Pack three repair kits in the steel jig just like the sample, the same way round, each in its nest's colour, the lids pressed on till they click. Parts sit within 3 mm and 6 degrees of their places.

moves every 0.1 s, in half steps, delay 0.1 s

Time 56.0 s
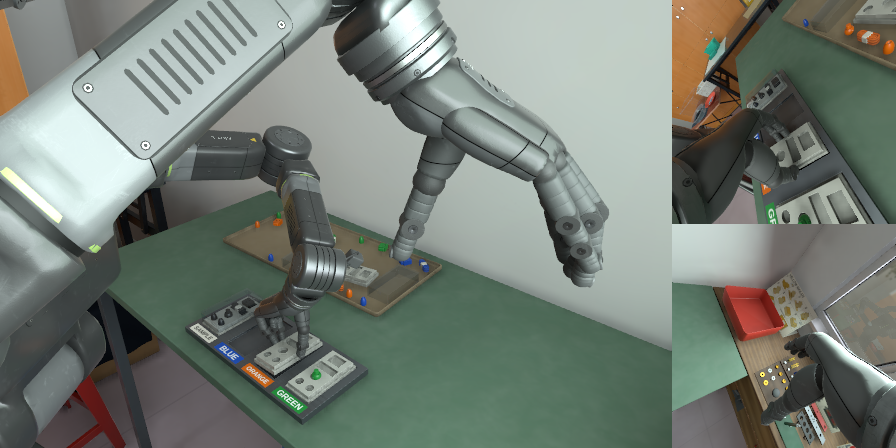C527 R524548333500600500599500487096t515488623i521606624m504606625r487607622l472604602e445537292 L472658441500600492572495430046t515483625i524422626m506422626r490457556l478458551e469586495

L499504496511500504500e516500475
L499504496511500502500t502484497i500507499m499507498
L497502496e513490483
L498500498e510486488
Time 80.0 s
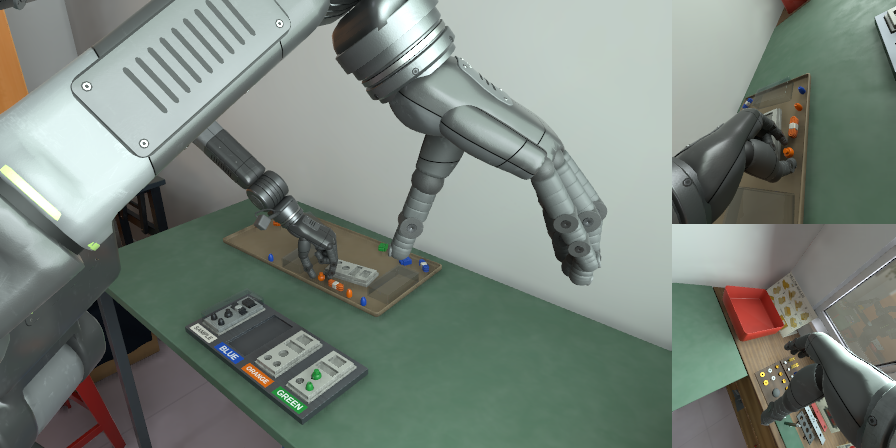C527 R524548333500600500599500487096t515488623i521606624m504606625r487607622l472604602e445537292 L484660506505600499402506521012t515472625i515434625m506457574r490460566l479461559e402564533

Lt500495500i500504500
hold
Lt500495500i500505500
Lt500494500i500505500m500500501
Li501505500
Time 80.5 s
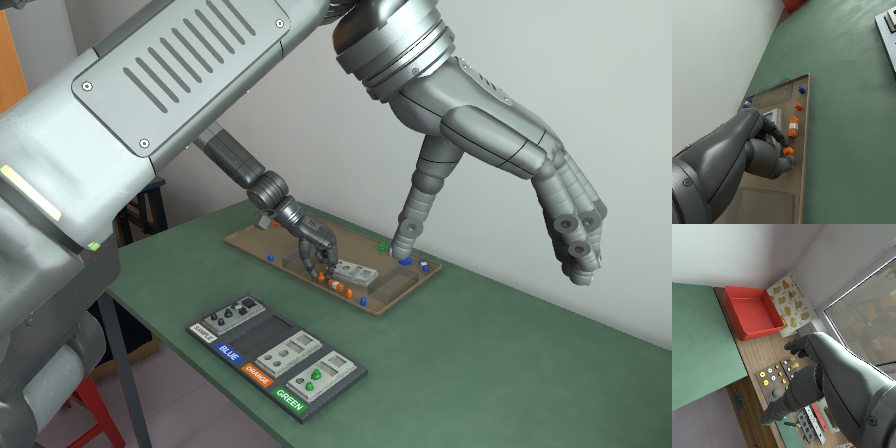C527 R524548333500600500599500487096t515488623i521606624m504606625r487607622l472604602e445537292 L484660506505600499402505521005t515467625i515438625m506457574r490460566l479461559e402564533

Lt500499500i500502500
Lt501495498i501505498m500500499r500500499
Lt501491497i501509497m500500497r500500497l500500498
Lt501488496i502510496l501500497
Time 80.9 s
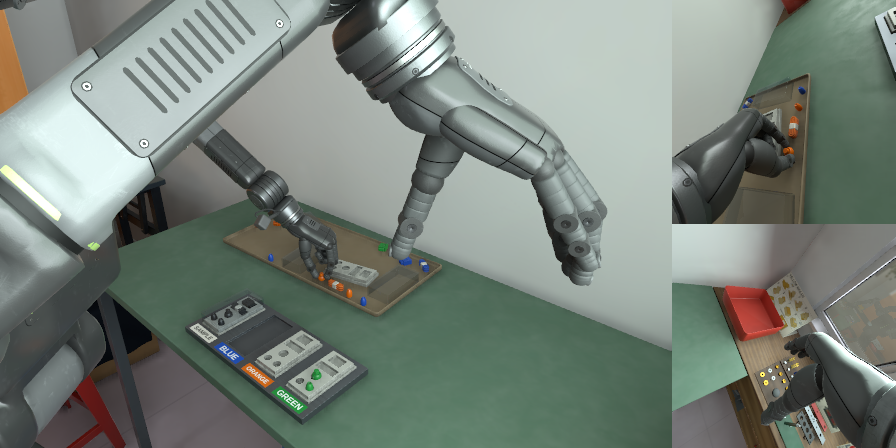C527 R524548333500600500599500487096t515488623i521606624m504606625r487607622l472604602e445537292 L484660506505600499402505521002t515465625i516441625m506457574r490459565l479461559e402564533

Lm500500497r500500497
L500490498t501488496i502510497m500500497r500500497l501499498
L500476498m500500497l500500498
L496454490500504500500m500500497r500500497l500500498
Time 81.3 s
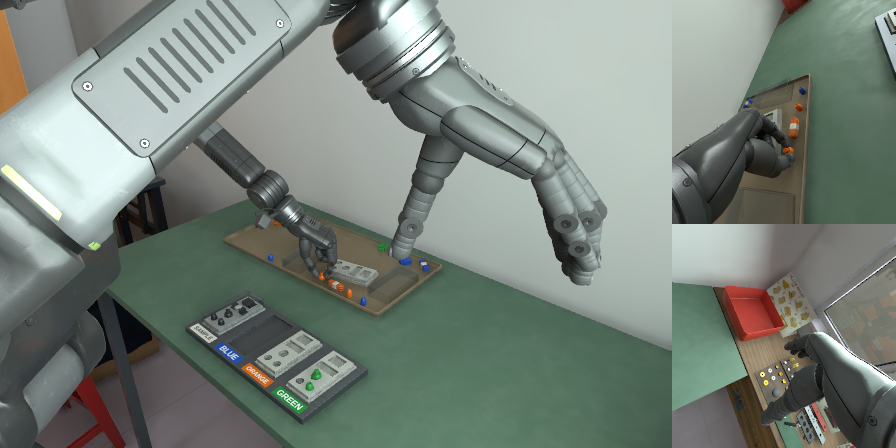C527 R524548333500600500599500487096t515488623i521606624m504606625r487607622l472604602e445537292 L484659506505600499402506520000t515464624i516441625m507457570r490460561l479460556e401564533

L494428475500510498500e471462497
L486428444499524494500i501511496m500500497r500499497l500499498e475464494
L477448404496544490500e495472495
L469478378496556490500m500500497r499499498l500499498e522482496
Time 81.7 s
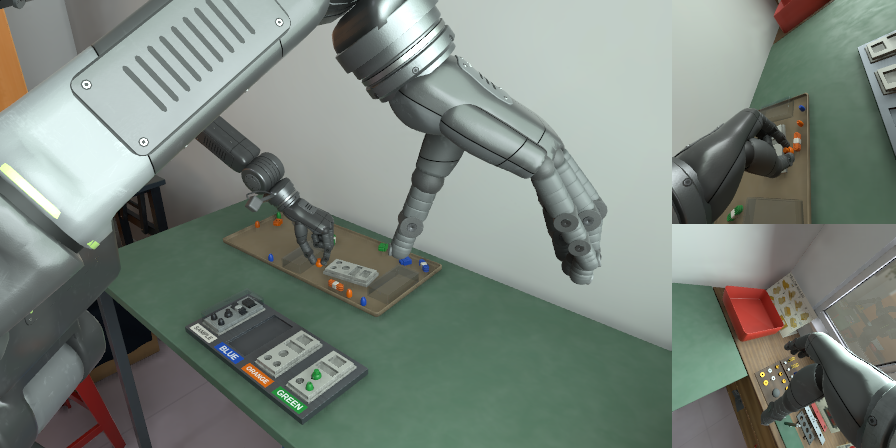C527 R524548333500600500599500487096t515488623i521606624m504606625r487607622l472604602e445537292 L482647499508600498405508532000t515464624i516441625m507456566r491459558l479460553e397557532

L470490373494560489500e535492500
L470500373492560489500e537514504
L470500371490558490500m500499498r500499499l500499499e534536506
L470502371488558492500
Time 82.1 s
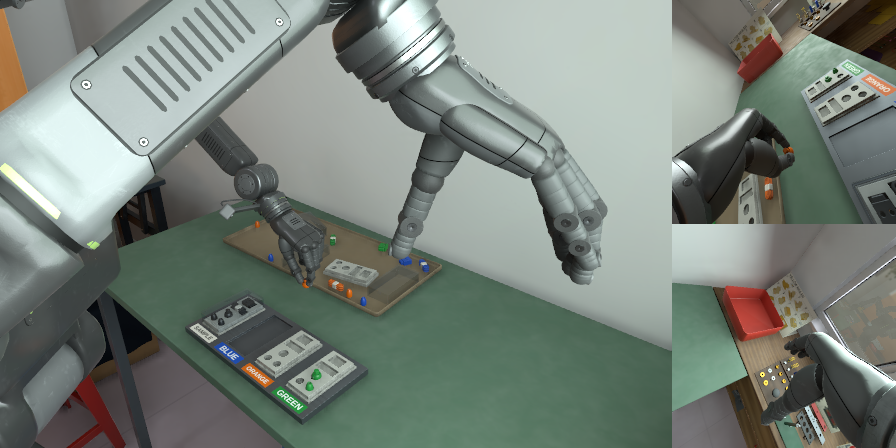C527 R524548333500600500599500487096t515488623i521606624m504606625r487607622l472604602e445537293 L477646474513599489427517566000t515464624i516441625m507456564r490459557l478459552e402556532

L469498367488562492500
L472502373488560492500
L474512387489552494500
L481524414491540495500
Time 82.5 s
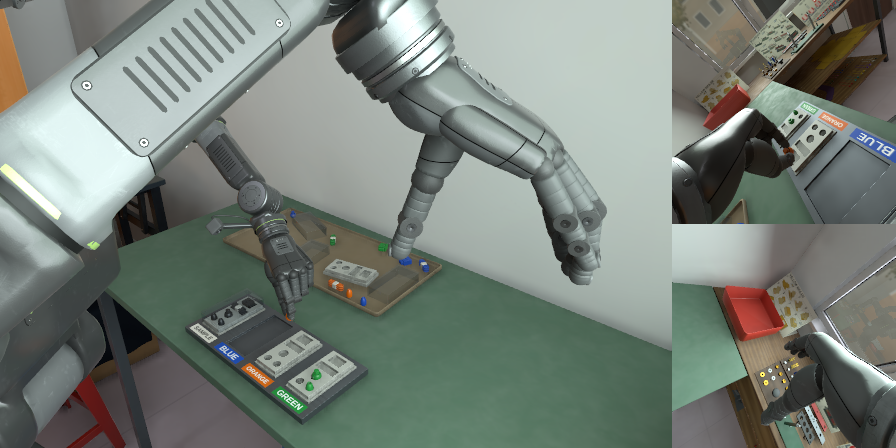C527 R524548333500600499599500487096t515488623i521606624m504606625r487607622l472604602e445537293 L471646448511597477460526588001t515464624i516441625m507455563r490458556l478458551e412567532

L489532449494524499500
L494534479498510500500
L497526494
L498514498
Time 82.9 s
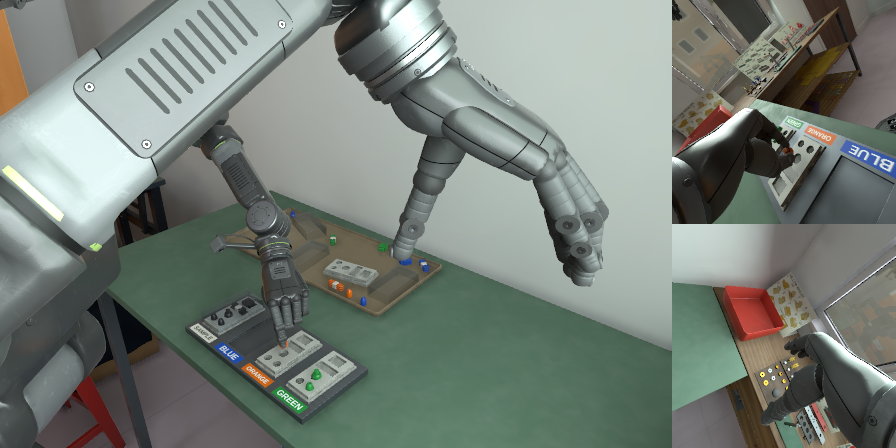C527 R524548333500600500599500487096t515488623i521606624m504606625r487607622l472604602e445537293 L469653439508596472474529592001t515464624i516441625m507455563r490458556l478458551e422576530

hold
L498500498
hold
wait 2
L498502500498500498500
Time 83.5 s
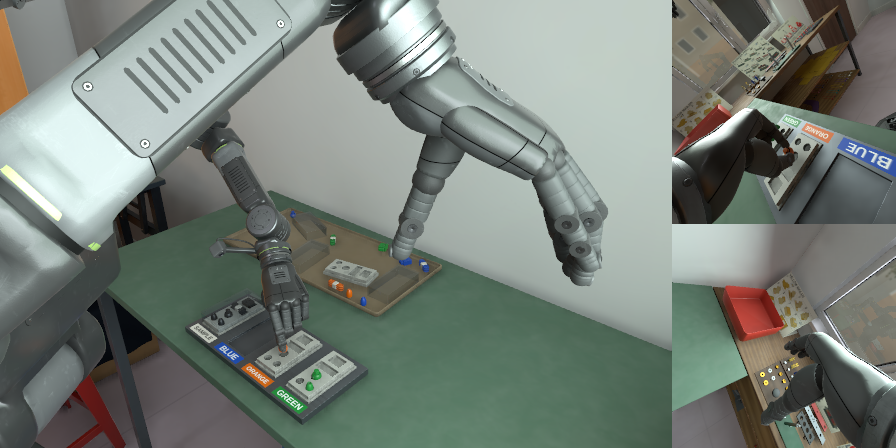C527 R524548333500600500599500487096t515488623i521606624m504606625r487607622l472604602e445537292 L469654439508596472474529592001t515464624i516441625m507455563r490458556l478458551e422577530

L498506502
L498508502498500498500
L500504500
L498502502
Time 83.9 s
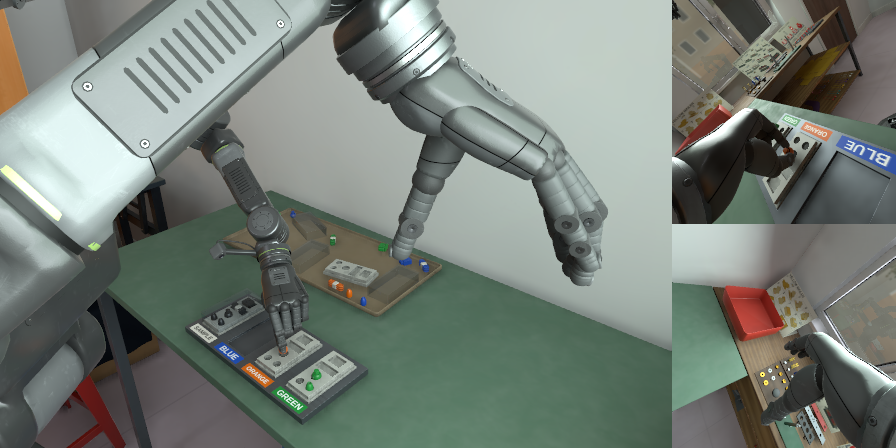C527 R524548333500600500599500487096t515488623i521606624m504606625r487607622l472604602e445537292 L469655439508595471474530592001t515464624i516441625m507455563r490458556l478458551e422578530

L497500505502500500500
L496500501509500503500
L497500494517500505500
L498500490523500506500
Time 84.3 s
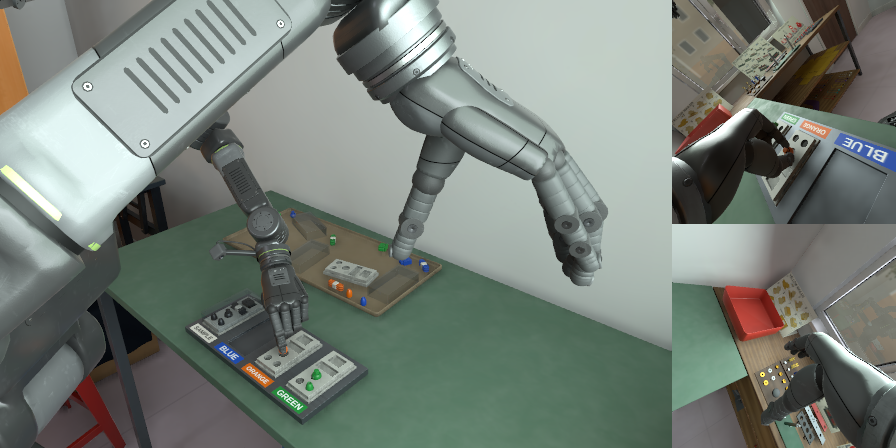C527 R524548333500600500599500487096t515488623i521606624m504606625r487607622l472604602e445537292 L468656440508596473474529592000t515463624i516441625m507455563r490458556l478458551e422577530

L500500490528500507500
L504502489530500509500
L505502493519498505500
L503500495
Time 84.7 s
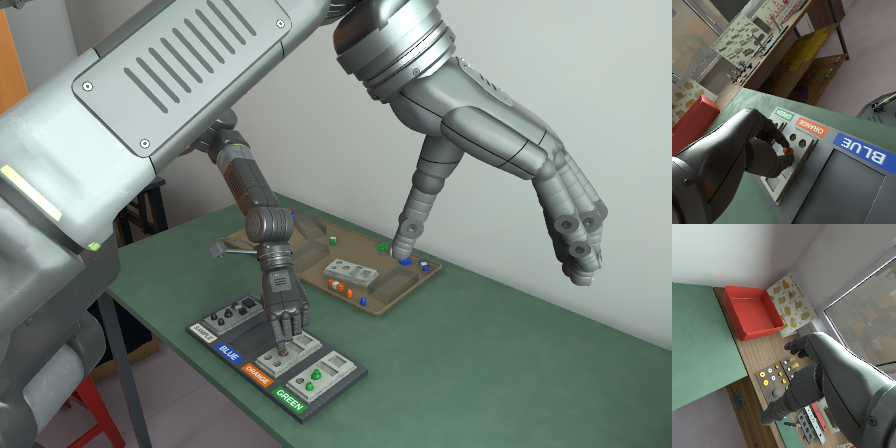C527 R524548333500600500599500487096t515488623i521606624m504606625r487607622l472604602e445537292 L468657439503599490473510596000t515464624i516441625m507455563r490458556l478458551e427579528

hold
L498500498500500500500
hold
hold
